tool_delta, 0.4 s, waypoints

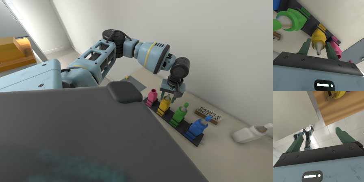R 413 309 -252, 1 100 0, 52 -1 -85, 110. L 180 418 332, -1 100 0, -94 -1 35, 51. Base. Head 58 47. Camera 559, 0 73 69, 100 0 0

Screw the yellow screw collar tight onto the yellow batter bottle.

R500500500 L500500500500500557484 B500500500
